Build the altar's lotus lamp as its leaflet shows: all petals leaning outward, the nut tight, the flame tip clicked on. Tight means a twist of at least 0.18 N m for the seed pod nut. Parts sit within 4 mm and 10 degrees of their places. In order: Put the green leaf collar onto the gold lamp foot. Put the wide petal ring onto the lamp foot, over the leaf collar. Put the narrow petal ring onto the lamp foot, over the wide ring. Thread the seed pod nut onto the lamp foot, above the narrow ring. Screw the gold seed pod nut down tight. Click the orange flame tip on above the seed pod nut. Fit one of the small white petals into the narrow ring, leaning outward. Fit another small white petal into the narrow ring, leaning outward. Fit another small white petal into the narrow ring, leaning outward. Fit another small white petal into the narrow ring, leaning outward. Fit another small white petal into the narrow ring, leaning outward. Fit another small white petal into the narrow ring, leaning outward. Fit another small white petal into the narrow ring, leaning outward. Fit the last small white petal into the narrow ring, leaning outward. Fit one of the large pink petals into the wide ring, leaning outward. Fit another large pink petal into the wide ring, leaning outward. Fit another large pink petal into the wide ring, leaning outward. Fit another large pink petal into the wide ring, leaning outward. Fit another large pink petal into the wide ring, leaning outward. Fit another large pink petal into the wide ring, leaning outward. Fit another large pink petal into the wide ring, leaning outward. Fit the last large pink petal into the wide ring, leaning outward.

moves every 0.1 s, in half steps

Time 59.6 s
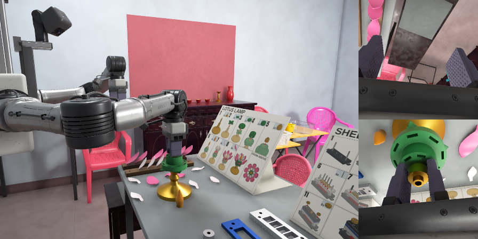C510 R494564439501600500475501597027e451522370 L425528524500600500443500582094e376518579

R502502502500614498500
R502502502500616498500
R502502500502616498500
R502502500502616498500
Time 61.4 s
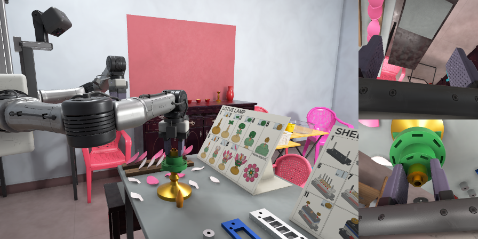C510 R494564439500600499598500478035e451522370 L425528524500600500443500582094e376518579

R500502500500492500500
R500500500500450500500
R500500500500406500500
R500500500500388500500e500498500
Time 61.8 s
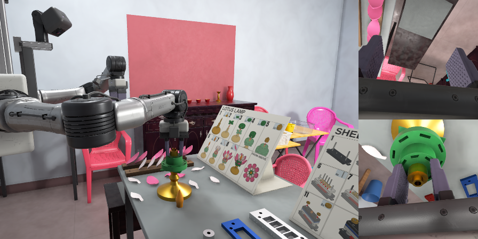C510 R494564439500600499599500515035e451522370 L425528524500600500443500582094e376518579

R500500500500384500500
R500500500500382500500
R500502500498382500500e498496500
R500500500498382500500
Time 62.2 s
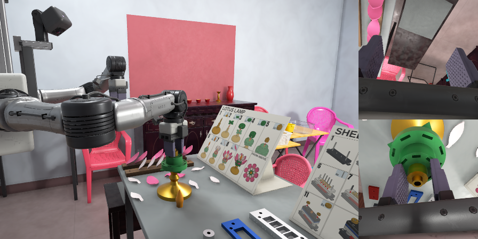C510 R494564439501600499552500586035e451522370 L425528524500600500443500582094e376518579

R500498500500384500500
R500500500500384502500
R500500500500382500500
R500500500500382500500
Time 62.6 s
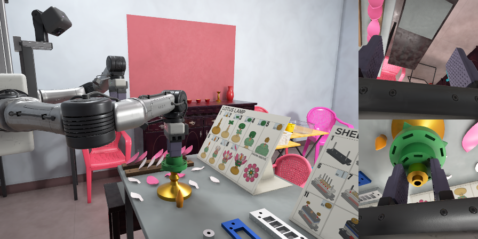C510 R494564439501600500466500594035e451522370 L425528524500600500443500582094e376518579

R500500500498382500500e498494500
R500502500498382500500
R500498500500384500500
R500500500500384502500
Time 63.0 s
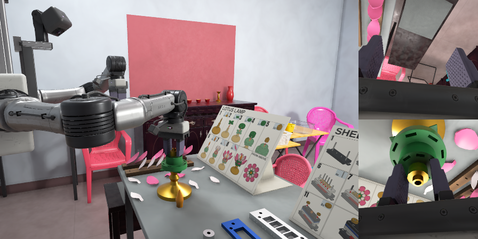C510 R494564439501600500406501534035e451522370 L425528524500600500443500582094e376518579

R500500500500382502500
R500500500500382500500e498494500
R500500500500384500500
R500500500500382500500
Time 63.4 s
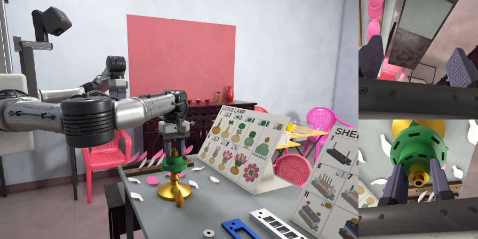C510 R494564439500600500414500449035e451522370 L425528524500600500443500582094e376518579

R500500500500382500500
R500500500498384500500
R500500500500382500500
R500500500500382500500e498494500
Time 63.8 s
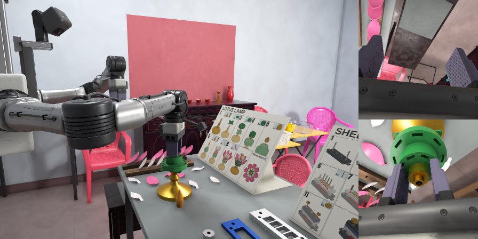C510 R494564439499600500486500401035e451523370 L425528524500600500443500582094e376518579

R500500498500382500500
R500498500500382500500
R500502500500392500465
R500502500500432500500
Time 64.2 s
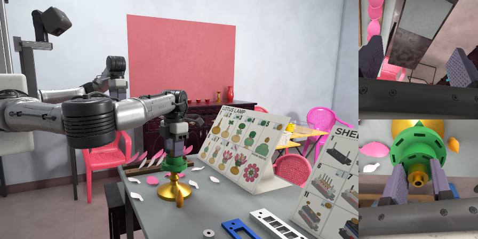C510 R494564439500600499566500425035e451522370 L425528524500600500443500582094e376518579

R500500500500476500500
hold
hold
hold
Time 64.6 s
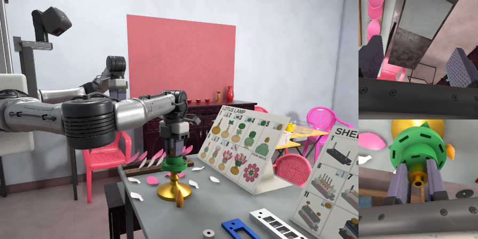C510 R494564439500600499574500432026e451522370 L425528524500600500443500582094e376518579

hold
hold
R500500500500546500500
R500500500500594500500
R500500500500612500500e498494500
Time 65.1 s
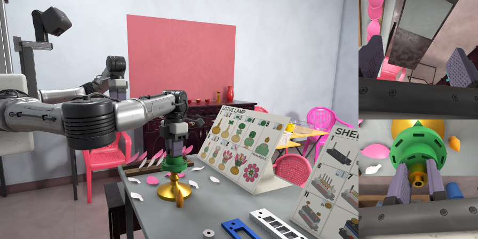C510 R494564439500600499546500411025e451523370 L425528524500600500443500582094e376518579

R500500500500614500500
R500500500500614498500
R500500500500614498500
R500500500500614500500
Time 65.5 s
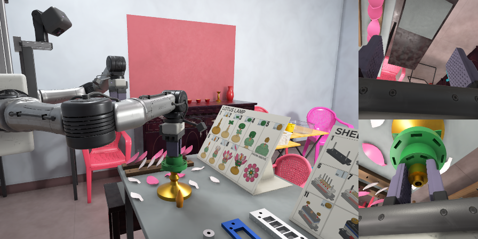C510 R494564439500600500463500407026e451522370 L425528524500600500443500582094e376518579

R500500500500614500500e500494502
R500500500500614500500
R500498502500612500500
R500498502500612498500
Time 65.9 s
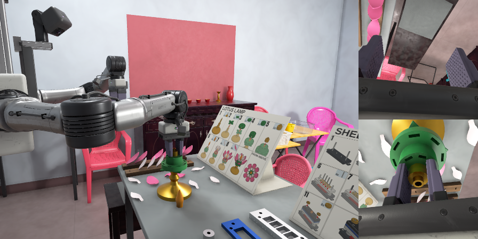C510 R494564439500600500406500467025e451522370 L425528524500600500443500582094e376518579

R500498502500614498500
R500498502502614498500e498494500
R500498502502614498500
R500498502500614498500
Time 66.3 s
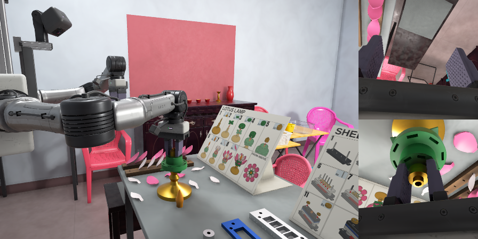C510 R494564439500600500413500549025e451522370 L425528524500600500443500582094e376518579

R502498502500612498500
R502498502500612498500
R502498502500614498500
R502498502500614498500e500492502
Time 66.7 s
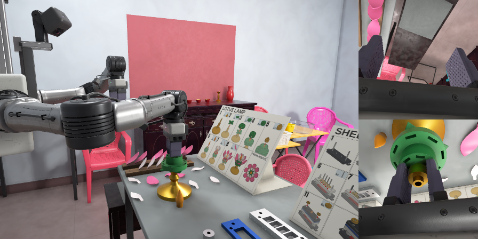C510 R494564439500600500480500598025e451522370 L425528524500600500443500582094e376518579

R502498502500614498500
R502498500500614498500
R502498500500606498500
R502498500500566498500
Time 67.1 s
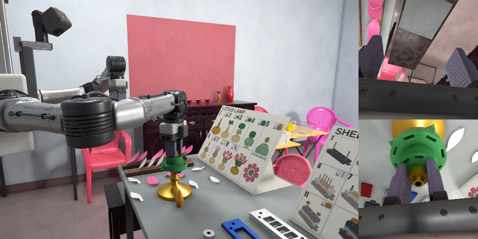C510 R494564439500600500559500580025e451522370 L425528524500600500443500582094e376518579

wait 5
R502496500
hold
hold
R502498500500534500500
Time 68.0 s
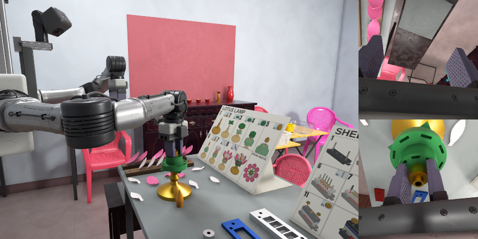C510 R494564439501600500567500574025e451522370 L425528524500600500443500582094e376518579

R502500500500562500500
R502500500500546500500
R502500500500518500500
hold
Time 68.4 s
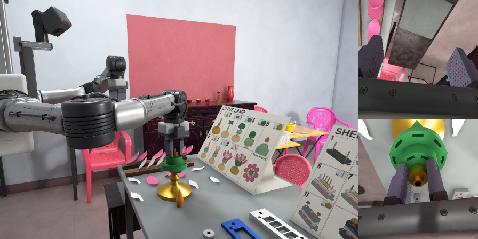C510 R494564439500600499585500552026e451522370 L425528524500600500443500582094e376518579

hold
R502500500500502500514
hold
hold
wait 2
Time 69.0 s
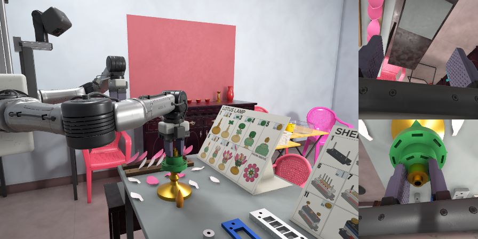C510 R494564439500600499586500552035e451522370 L425528524500600500443500582094e376518579

hold
R500492500
R500476500
R500460498500492500500
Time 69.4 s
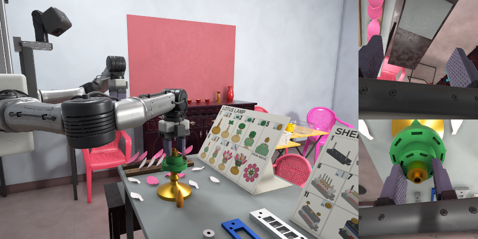C510 R495562439500600499586500551040e451522370 L425528524500600500443500582094e376518579

R499450496500476500500e498478500
R500458490500452500505
R498476484500428500500
R497492481500412502500
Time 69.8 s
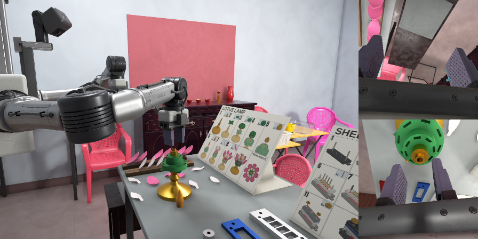C510 R494553437501600500563500577040e450519369 L425528524500600500443500582094e376518579

R497498479498406502500
R499498480498404500500
R499498480500404500500
R499498480500404502500
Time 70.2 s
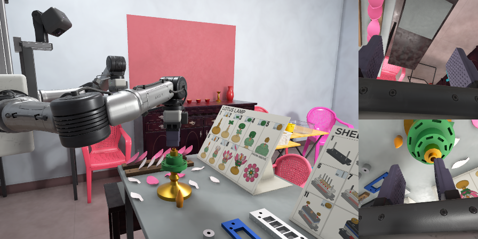C510 R494553432501600499497501600045e448520366 L425528524500600500443500582094e376518579

R499496480500404502500e490498486
R499502478500404500500e488498484
R502514476500404500500e485500481
R506538471500404500500
